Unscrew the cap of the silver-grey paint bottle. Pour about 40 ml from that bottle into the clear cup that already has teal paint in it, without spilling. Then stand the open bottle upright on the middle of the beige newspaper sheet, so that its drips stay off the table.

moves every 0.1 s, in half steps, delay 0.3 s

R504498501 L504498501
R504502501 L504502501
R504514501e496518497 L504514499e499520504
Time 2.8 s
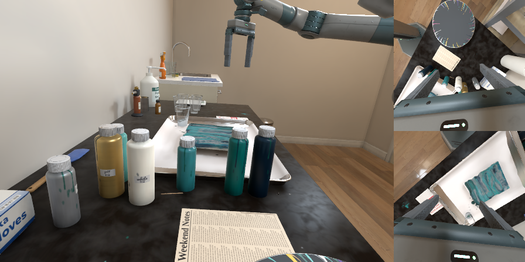C518 R544504498500600500426500433128e625456516 L504481311500600500426500433128e522416393

R504530499e496534497 L502530498e500536502
R502548498e496552497 L502546498e498554502
R502560500e496560497 L502558500e495562503
R502562500e496560497 L502560500e495562505
R504556501e498556498 L504556501e497558504
R504548499e496552497 L504548501e499554504
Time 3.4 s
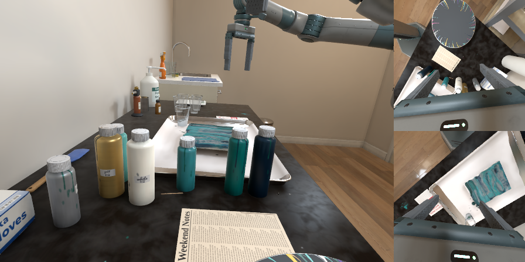C518 R544510498500600500426500433128e625464516 L504487311500600500426500433128e522423393

R504546499e496552497 L504548499e499554504
R504546499e496552497 L504546499e499554504
R502548500e496552497 L502548500e499554504
R502546500e496550497 L502544500e499552504
R502540500e497546495 L502538500e501548504
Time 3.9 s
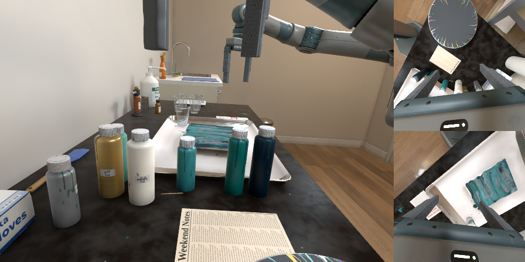C518 R544523498500600500426500433128e625475516 L504500311500600500426500433128e522435394

R504528499e497536495 L504526499e504540503
R504512499
hold
hold
hold
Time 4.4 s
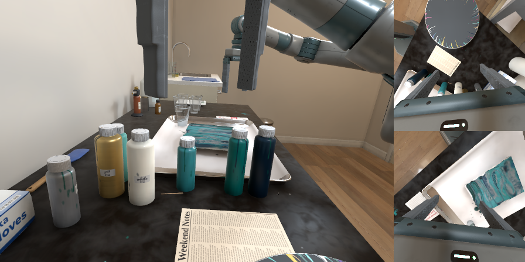C518 R544532498500600500426500433128e625484516 L504509311500600500426500433128e522443393

R502500500
hold
L500500502500506500460
L495500505500516500460
L487502508500532500460
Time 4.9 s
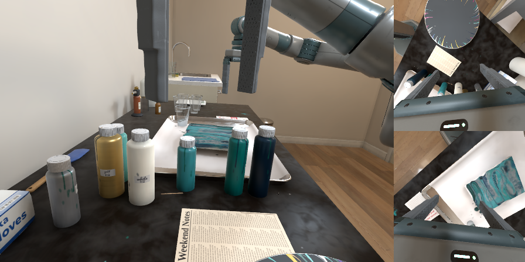C518 R544532498500600500426500433128e625484516 L504509311500600500426500433128e522443393

L475506514500554500469
L462510520500578502500
L452514525502598502500
L443516527502612502500
L441518529500620500500e519468495
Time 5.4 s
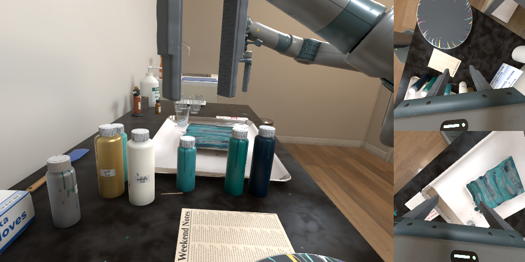C518 R544532498500600500426500433128e625484516 L500510313501600500410500457063e524442394

L438516531500624500500e520468491
L438516531500624502500e518470487
L438516531502624502500e513474482
L438516531502622502500e510476477
L438518531502622502500e506478473
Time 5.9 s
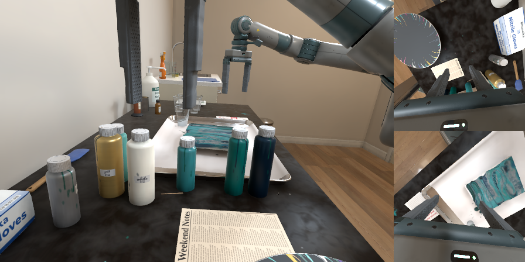C518 R544532498500600500426500433128e625484516 L487514320501600500410501543063e528435392

L440518531502624502500e503482468
L440518531500624502500e499486465
L440516531500624502500
L438516531500622502500
L438518531502622500500
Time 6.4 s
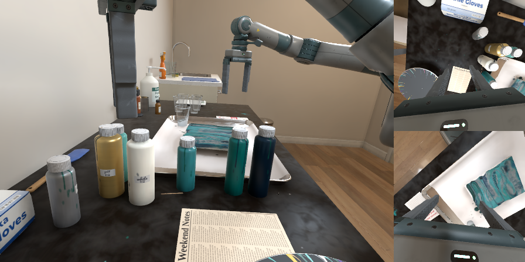C518 R544532498500600500426500433128e625484516 L473519327501600500481500598063e530430386

L438518531502624500500
L438518531502624502500
L438518531502624502500
L440518531502622502500
L439520529502622502500
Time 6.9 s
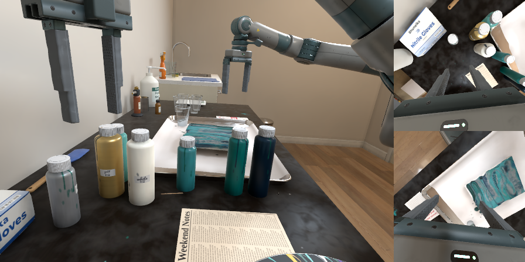C518 R544532498500600500426500433128e625484516 L459523334501600500568499574063e527429376

L439520529502622502500
L443518527500616500500
L449516526500604500500
L460512522500584502500
L471510516502562502500
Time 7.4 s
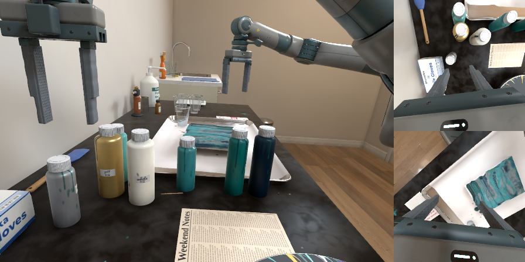C518 R544532498500600500426500433128e625484516 L445528340501600500600499491063e522433366

L484504510502540502500
L493500503
hold
hold
hold
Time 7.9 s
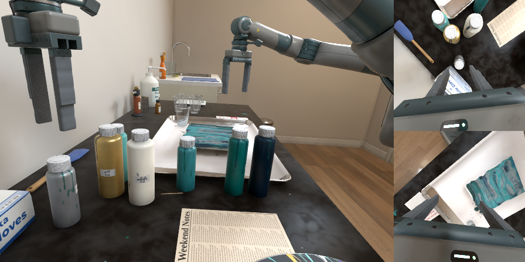C518 R544532498500600500426500433128e625484516 L439530344500600500585500448063e519437361

hold
hold
L506496501
L506494501
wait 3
L504508499
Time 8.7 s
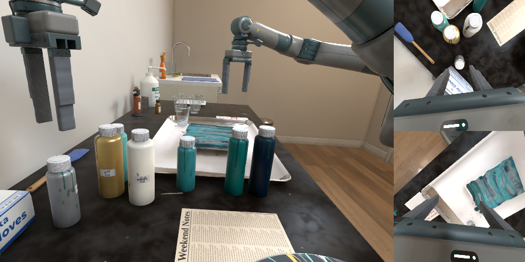C518 R544532498500600500426500433128e625484516 L439530344500600500585500448063e519437362

L503520496
L503540494
L501554494
L501562496
L501560496e479534493
L502550498
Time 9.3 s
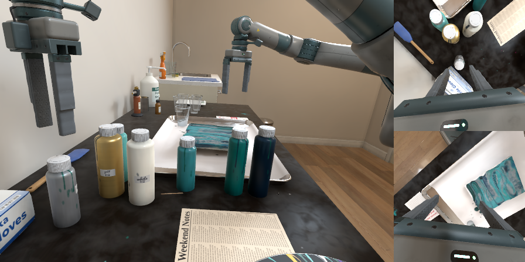C518 R544532498500600500426500433128e625484516 L439534343500600500585500448063e517439361

L504540499
L504530499
L504526499
hold
L502506500
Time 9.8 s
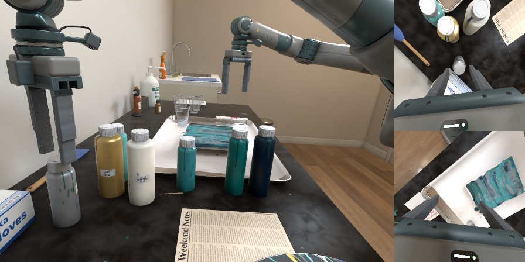C518 R544532498500600500426500433128e625484516 L438547343500600500585500448063e515444360

hold
hold
hold
L502496500500500500492
hold
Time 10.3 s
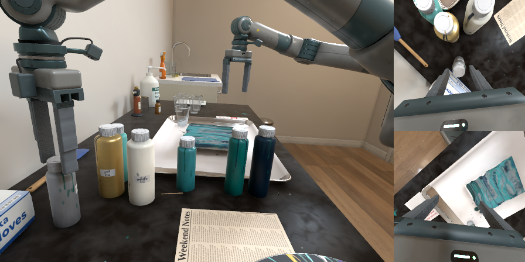C518 R544532498500600500426500433128e625484516 L438550342500600500585500448063e514445360

L504496501500500500492
hold
L504498501500500500492
hold
L502498498500500500492
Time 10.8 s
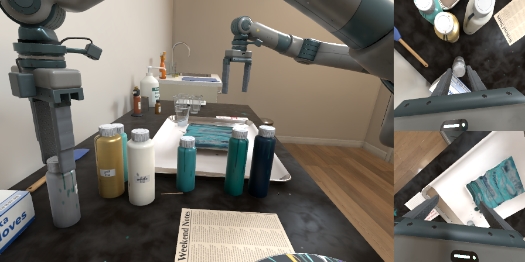C518 R544532498500600500426500433128e625484516 L438550343500600500585500448047e514445360

hold
L502496498500500500492
hold
hold
L504496501
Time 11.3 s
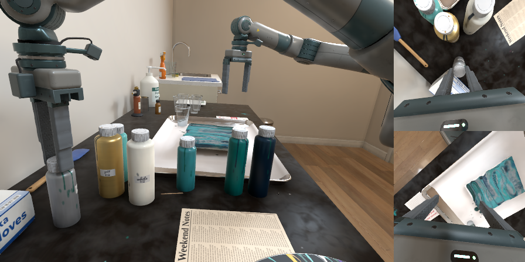C518 R544532498500600500426500433128e625484516 L438550342501600500585499448036e514445360

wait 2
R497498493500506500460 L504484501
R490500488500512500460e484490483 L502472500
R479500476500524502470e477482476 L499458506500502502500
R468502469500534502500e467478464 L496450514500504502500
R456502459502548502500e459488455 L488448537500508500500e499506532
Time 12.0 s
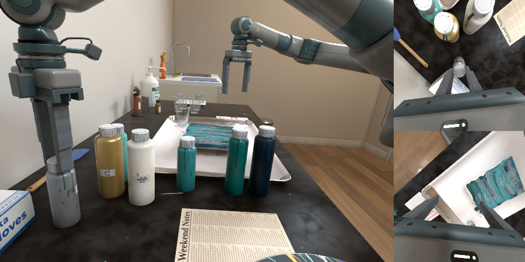C518 R543532498500600500425500434101e624483515 L439549342501600500585499448036e514445360

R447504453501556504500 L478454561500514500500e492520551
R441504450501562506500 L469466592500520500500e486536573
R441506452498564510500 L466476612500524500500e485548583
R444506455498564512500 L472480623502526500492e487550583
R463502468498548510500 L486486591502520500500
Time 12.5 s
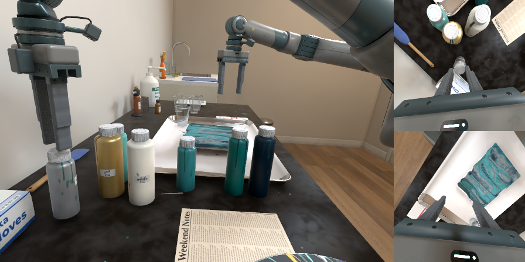C518 R534533490499600501408499461086e616480506 L435539349500600500582500443029e515444368

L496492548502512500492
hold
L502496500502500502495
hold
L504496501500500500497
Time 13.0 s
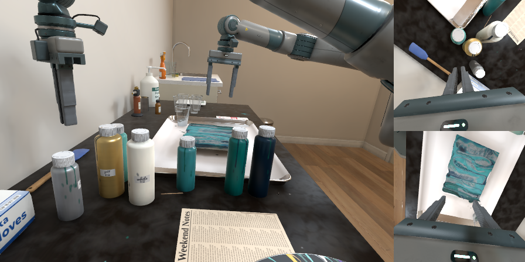C518 R525534483494600501400494495086e612480500 L431537369500600500573500432012e514450379

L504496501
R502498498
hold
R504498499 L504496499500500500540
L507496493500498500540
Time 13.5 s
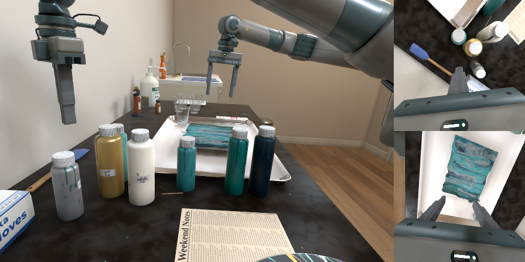C518 R525534483494600501400494495086e612480501 L431536369500600500573500432000e514450379

L511496481500494500540
L516496462500490500524
L524496441500484500500
L528498425500480500500
L531504418500478502500
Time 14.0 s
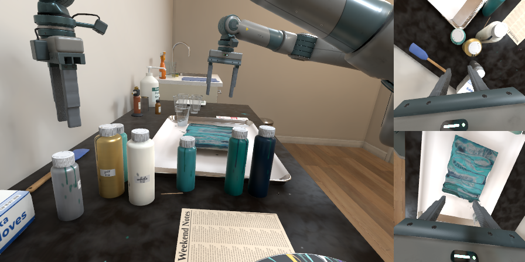C518 R525534483494600501400494495086e612481501 L431536367501600500574500433064e514449378

L530518426500480502500
L526538439500484500500
L518548460498488500500
L509550479498494500500
R502498500 L503542492
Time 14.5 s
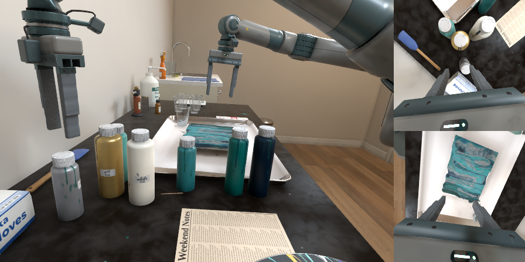C518 R525534483494600501400494495086e612481501 L437538351500600501583501444064e515444372

L504534499
L504522501
L504512501
hold
hold
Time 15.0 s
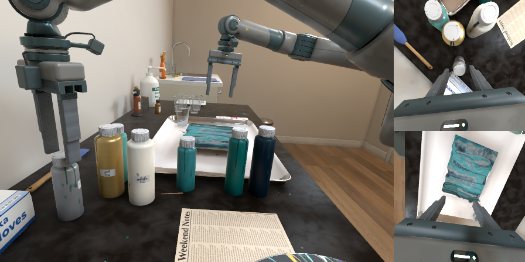C518 R525534483494600501400494495086e612481501 L438548347500600500585500447064e513448372

hold
L502496500500500500460
L504496499500500500460
L504496499500500500460
L504496499500500500490
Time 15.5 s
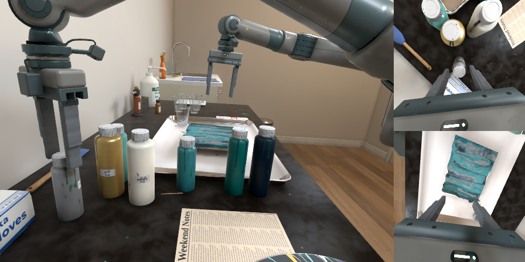C518 R525534483494600501400494495086e612481501 L438550347500600500585500447061e513448372

L502496500500500500490
L502496500500500500490
hold
hold
hold
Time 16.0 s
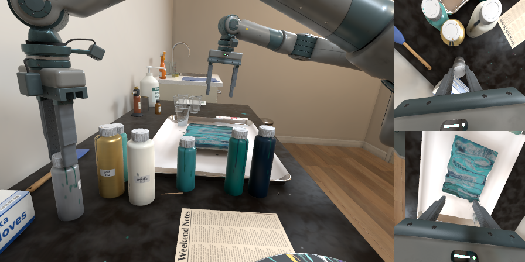C518 R525534483494600501400494495086e612481501 L438550347500600500585500447035e513449371

hold
R500498498500504500500 L504484501
R497498493500510502500 L504470501
R490498488500518502500 L499454506500502502500
R484500483499524504500 L493448517500504502500
R477500478499532508500 L481448544500510500500
R472502475496540512500 L471454570500516500500
R468502475496546515500 L464464600500522500500
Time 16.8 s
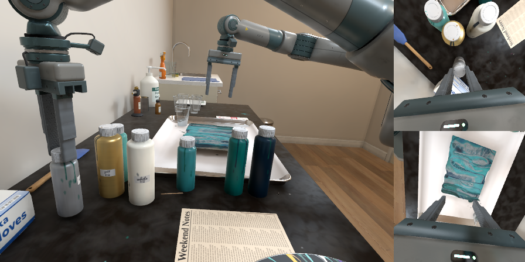C518 R523534482493600501400493502086e610480499 L437545348500600500585500447035e514446372

R466502474495550519500 L465472618500524502500
R466500472495550521500 L473478629500526500500e491550559
R468500475494550523500 L485482633502528500500e494550566
R467500477492550525500 L495484637502530500500e502550575
R469500479490548527500 L505486636502530502500
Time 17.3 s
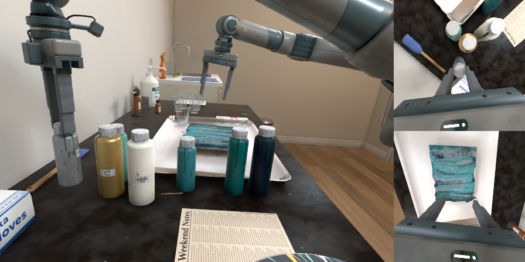C518 R516535477484599502407484534086e609481497 L430537366500600499577500436035e514451380

R471500479487546528500 L515486638500530502500
R473498481487546530500 L527486638500530500500e517526572
R474498484485544532500 L535486637502530500500e523524574
R474498486485542534500 L542486634502532500500
R476498488483540534500 L550486631502532500500
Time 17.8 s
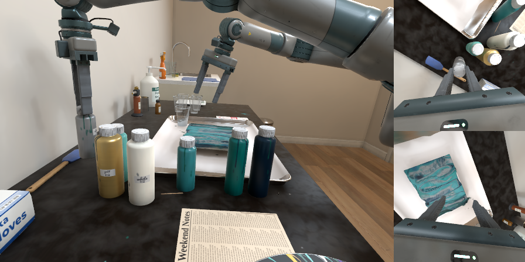C518 R508535472467594505430472565086e610484499 L430535396500600500561500421035e517457397

R478496488481540533500 L557484626500532500500
R478496488478538535500 L564484623500530500500
R479496491478538537500 L570484620500530500500
R479496493478536537500 L577484615500530500500
R481494495476534539500 L584484610500530500500
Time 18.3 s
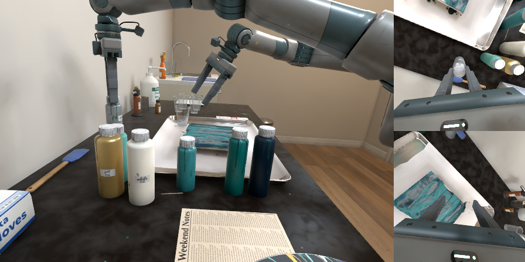C518 R502535469447584508462468587086e613489504 L440532425500600500540500408035e526456413

R483494493474532538500 L589482605502530500500
R485494496473530540500 L594484598502528500500e570492570
R486494498474526538500 L598484595500528498500e575494564
R488494498474522536500 L599484589500528500500
R492494501477518533500 L593486579500524500500
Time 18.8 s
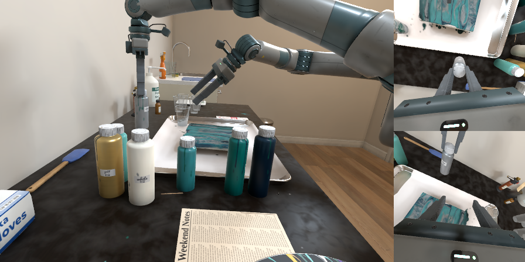C518 R497535468428568512495478597086e616500508 L457530449499600500519501402035e541451427

R494494499481514527500 L581488565500520500500
R496494499487510520500 L561490548500516500500
R498494500492508515500 L541492533
R500496500495504507500 L523494518500506500500
hold
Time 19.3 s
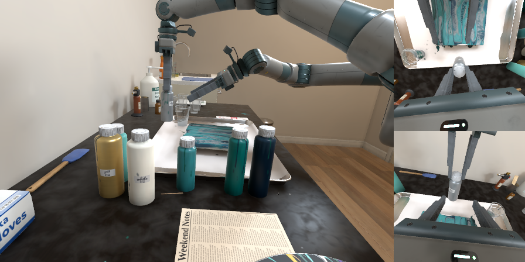C518 R495534468415551513513496599086e619513509 L476527467499600501500501400035e557448438

hold
hold
hold
hold
R504496499
hold
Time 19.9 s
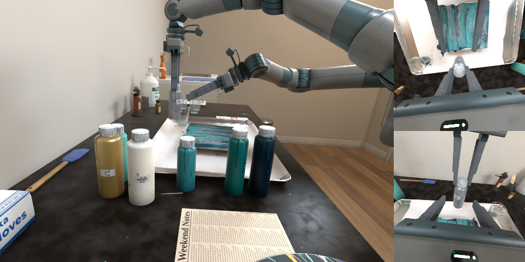C518 R495534468413547514515500599086e620515509 L480527470500600501496501400035e560447439

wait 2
R494502499
R482508501
R463520504
R446528508500500502500
R432536509
R428538509
R434534510
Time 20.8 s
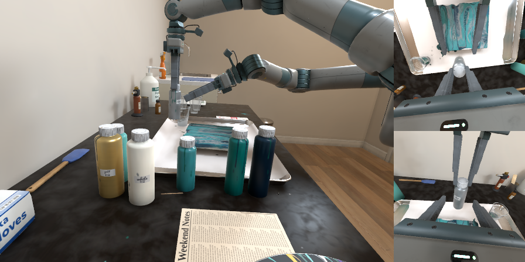C518 R490536468413547514515500599086e617517506 L480527470499600501496501400035e560447439

R448526508
R461518506
R471512506
R483508503
hold
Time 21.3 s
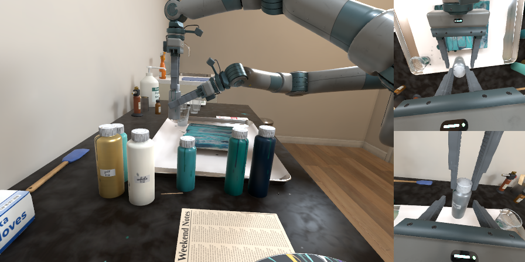C518 R476544471413547514515500599086e611519497 L480527470500600501496501400035e560447439

hold
hold
R504496501500500500492
hold
hold
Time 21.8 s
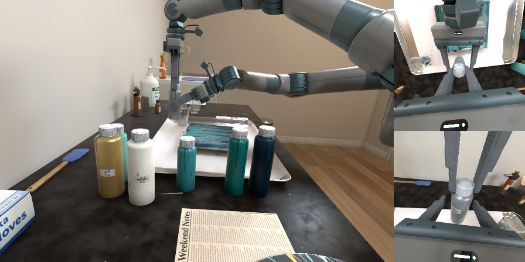C518 R472546471413547513515500599086e610519495 L480527470500600501496501400035e560447439

R504496499500500500492
hold
R502496498500500500492
hold
R502498500500500500492
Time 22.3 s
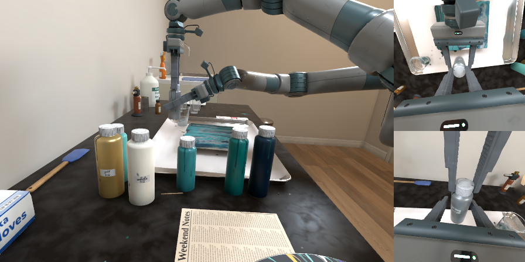C518 R473545471413547513515500599070e610519496 L480527470500600501496501400035e560447439

hold
R504498501500500502492
hold
R504496499500500500492
hold
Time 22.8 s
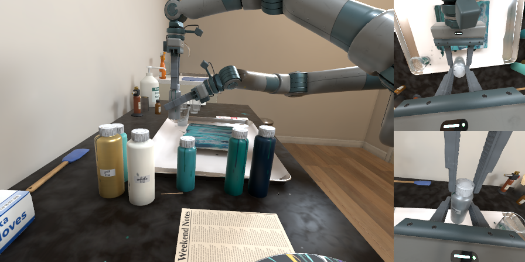C518 R472546471413547514515500599047e609519496 L480527470500600500497500400035e560447439

hold
hold
R502498498500500502492
hold
hold
hold
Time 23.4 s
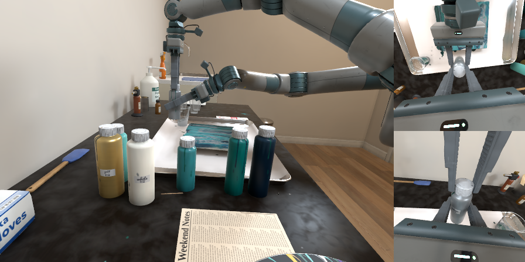C518 R473545471413547514516500599045e609519495 L480527470500600500497500400035e559447439

L504496501502492500500
L504496501502480500500
L504496501502464500500
R504496501 L504496501502446500500
L504496501502424500500
L504496501502406500500
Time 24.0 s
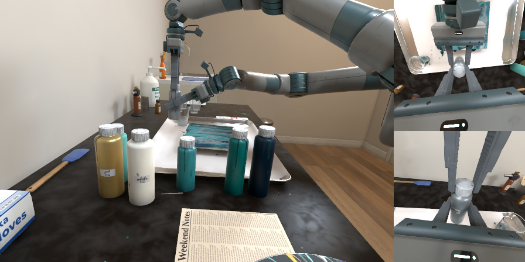C518 R472546471412546512514500599045e610519496 L480527470499600500501500400035e560448439

L502496500502390500500
R504496501500504500500 L502496500500380500500
R502496498 L502496500500374500500
L502496500502372500500
L504496501502372502500
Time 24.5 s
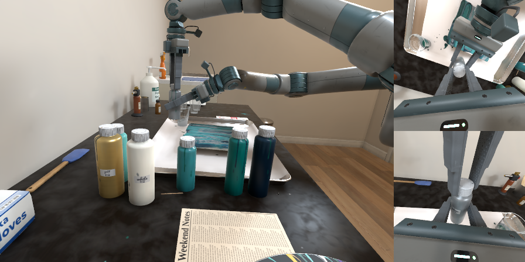C518 R473546471413547514515500599045e610519495 L480527470500600500559500419035e561451442

L504496501500372502500
L504496501500372500500e493524507
L504496501500370500500
L502496500500370500500
R504496499 L504496501500372500500
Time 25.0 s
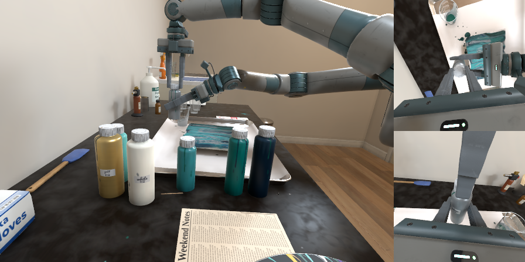C518 R472545471413547514516500599045e610519495 L480526470500600499600500502035e562456445

L504496501500372500500
L504498501500372502500
L504496501500372502500
L502496500500372500500e490516500
L502496498500372500500
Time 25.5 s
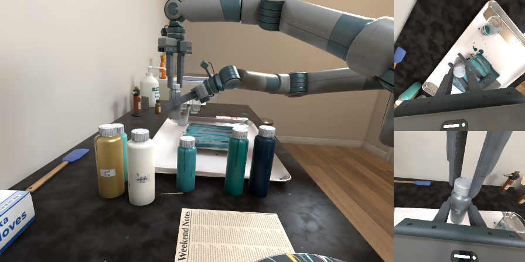C518 R472546471413547513515500599045e609519495 L480526470501600500555500583035e562460447

L502496498500370500500
L502496498500370500500
L502496500500370500500
L504498501500372500500
L504496501500372500500
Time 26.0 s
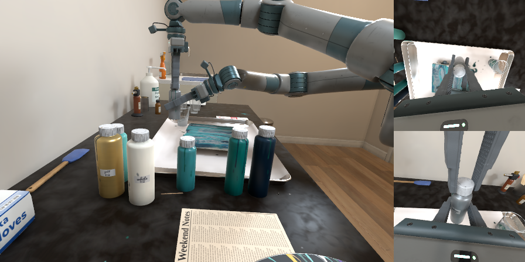C518 R472546471413547514515500599045e609519495 L480526470500600500463501593035e562463448

L504496499500372500500
L504494499502372500500e492510501
L502494500502372500500
L502492500502372500500
L502494500500380498500
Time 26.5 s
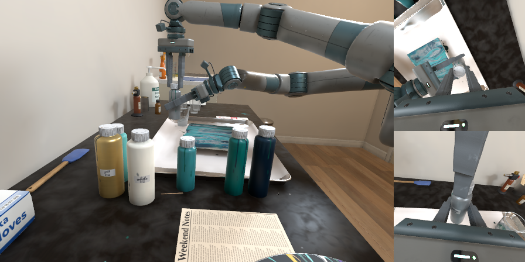C518 R473545471413547514515500599045e610519495 L480526470500600500402500522035e563466449

L502494498500392498500
L504496499500414500500
L504496499500436500500
L504498501500462500500
hold
